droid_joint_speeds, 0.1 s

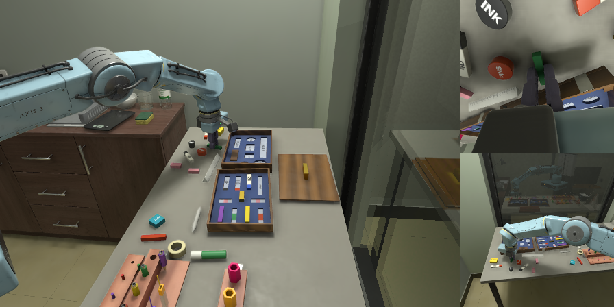R joints 0 80 19 38 -42 75 -118, 769 72 17, 1 0 -100, 94 34 1, 10. Torso joints 506. Camera 241 -637 486, 56 66 -50, 74 -67 -6

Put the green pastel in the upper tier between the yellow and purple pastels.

[0.00, -0.03, 0.00, 0.02, 0.00, 0.01, 0.00, 0.89, 0.001]
